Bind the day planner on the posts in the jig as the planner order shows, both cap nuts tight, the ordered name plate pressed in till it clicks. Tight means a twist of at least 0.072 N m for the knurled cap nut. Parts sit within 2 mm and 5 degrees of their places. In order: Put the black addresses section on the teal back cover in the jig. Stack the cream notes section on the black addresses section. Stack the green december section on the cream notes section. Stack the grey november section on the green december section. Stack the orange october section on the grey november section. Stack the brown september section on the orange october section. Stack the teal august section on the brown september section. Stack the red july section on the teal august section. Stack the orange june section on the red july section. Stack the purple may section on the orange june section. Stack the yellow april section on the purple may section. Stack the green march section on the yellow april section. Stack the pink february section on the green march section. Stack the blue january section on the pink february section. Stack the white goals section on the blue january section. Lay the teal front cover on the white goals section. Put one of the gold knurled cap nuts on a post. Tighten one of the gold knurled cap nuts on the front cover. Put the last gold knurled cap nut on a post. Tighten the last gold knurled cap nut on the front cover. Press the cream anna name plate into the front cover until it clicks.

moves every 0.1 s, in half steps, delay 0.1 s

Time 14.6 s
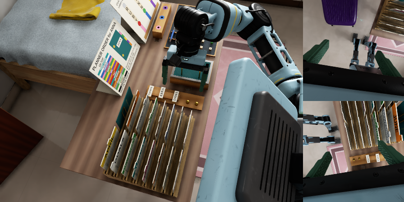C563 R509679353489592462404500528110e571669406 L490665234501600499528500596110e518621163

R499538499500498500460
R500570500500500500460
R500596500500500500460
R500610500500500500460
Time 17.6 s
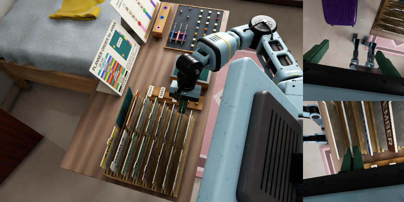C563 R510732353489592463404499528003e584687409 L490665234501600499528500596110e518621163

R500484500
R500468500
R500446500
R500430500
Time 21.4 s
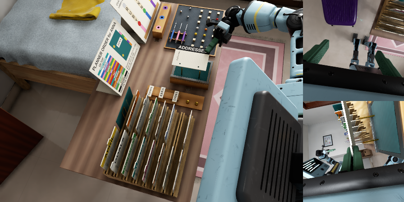C563 R541723417437514423504599514003e619679407 L490665234501600499528500596110e518621163

R509508495
R511510495500502500500
R510510493
hold
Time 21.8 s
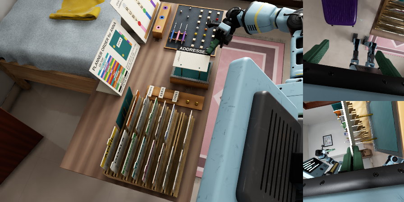C563 R542724416437514423504599514003e620679407 L490665234501600499528500596110e518621163

R501502499
hold
hold
R500506500
R500510500
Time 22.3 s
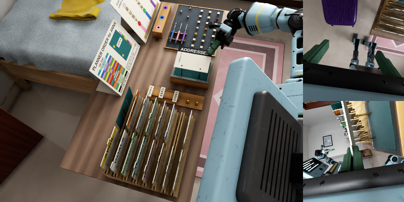C563 R543725415437514424504599514003e620679407 L490665234501600499528500596110e518621163

R500516500
R500518500
R500518500
R500516500
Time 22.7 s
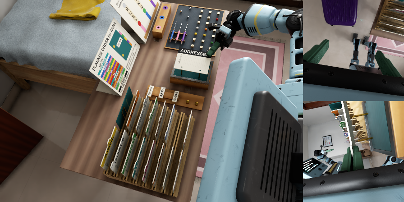C563 R543728415437514424504599514003e619680407 L490665234501600499528500596110e518621163

R500516500
R500514500
R500510500
R500508500
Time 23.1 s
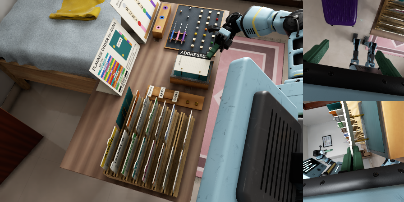C563 R543731415437514424504599514003e617681408 L490665234501600499528500596110e518621163

hold
hold
hold
R500508500
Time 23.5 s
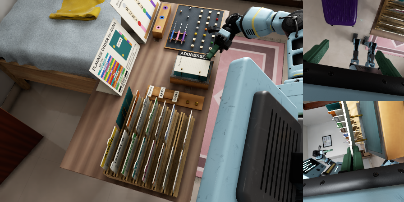C563 R543732415437514424504599514003e617682408 L490665234501600499528500596110e518621163

R500518500503500500500
R499532499504500499500
R499538499506500497500
R500534500506500497500
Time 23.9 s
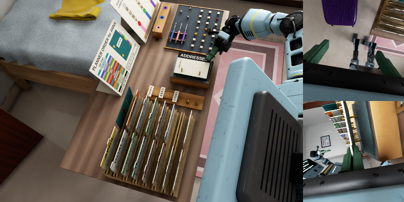C563 R543737415437516424505599516003e616683408 L490665234501600499528500596110e518621163

R500524500504500499510
R499510499507500499500
R499500499507500499500
hold
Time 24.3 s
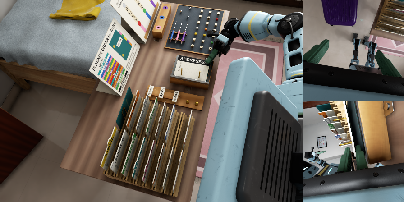C563 R543741415437520425506598521013e614685408 L490665234501600499528500596110e518621163

hold
hold
R507500507
R516500518
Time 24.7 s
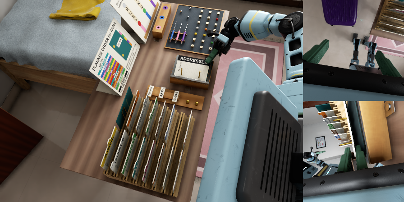C563 R543741415437521425506597522013e615684408 L490665234501600499528500596110e518621163

R527498532
R534494539503498500500
R532474531508492503500
R521450513515486508509
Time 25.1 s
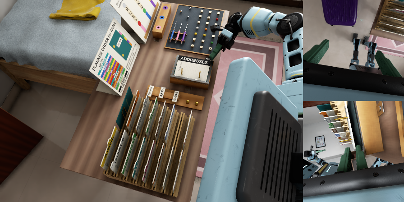C563 R549740422438522424506597523013e614685408 L490665234501600499528500596110e518621163

R502432482524478514500
R482428448529470517500
R466440420532466517500
R457458401533466518500
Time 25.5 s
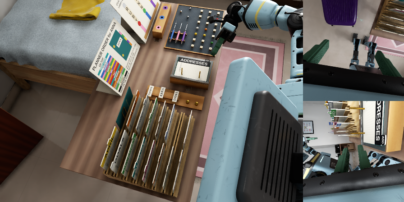C563 R548726416450530419490591540022e619679407 L490665234501600499528500596110e518621163

R453468391533466518500
R450472388533466518500
R449472386533466518500e497506503
R449474389533466518500
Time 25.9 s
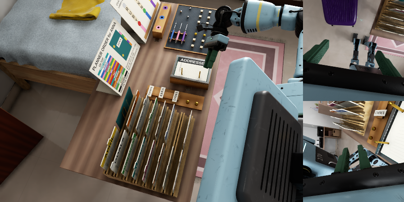C563 R538720392466545418466576556022e623674406 L490665234501600499528501596110e518621163

R449478389533466518500
R447484388532466517500
R447490388533466518500
R447494388532468519500
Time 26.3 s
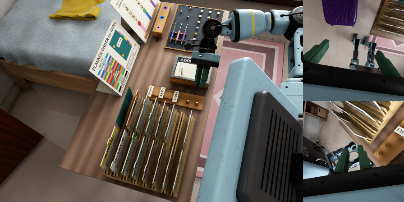C563 R527716369480562424442555560022e616678408 L490665234501600499528501596110e518621163

R447498388532468519500
R446500389533466518500
R446500389533466518500e366524497
R444500391533466518500
